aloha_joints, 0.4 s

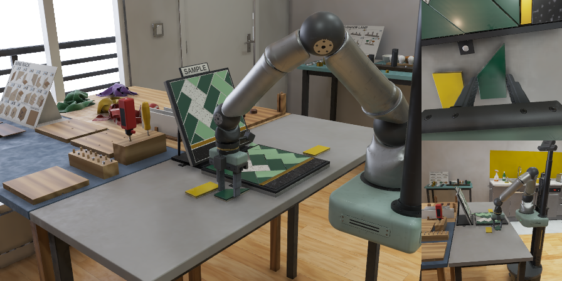R joints -77 43 -52 115 48 46 90, 406 275 19, 0 0 -100, -100 5 0, 50. Torso joints 523. Base. Camera -406 1235 581, 64 -70 -31, -74 -67 -3
[-1.350, 0.748, -0.899, 2.015, 0.834, 0.801, 1.571, 0.45, 0.523, 0.000, 0.000, 0.000]

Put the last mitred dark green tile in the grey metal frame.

[-1.377, 0.713, -0.938, 2.009, 0.790, 0.837, 1.603, 0.36, 0.523, 0.000, 0.000, 0.000]
